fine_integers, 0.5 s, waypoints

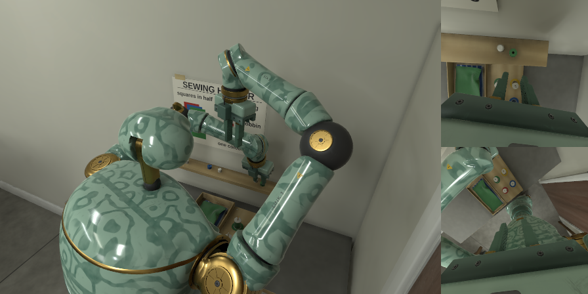R 316 -18 1354, 0 0 -100, -13 -99 0, 30. L 550 34 1045, 33 5 -94, 14 -99 -1, 27. Base. Camera -196 -446 1749, 62 58 -53, 68 -73 1
31557,-1846,135375,31345,-2083,26,3021,54983,3447,104496,-30573,-2152,-5271,2697,0,0,0

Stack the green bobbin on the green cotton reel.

31474,-1846,135323,31344,-2082,17,3021,59571,5276,101696,-30461,-2644,-5341,2697,29,-3,-9
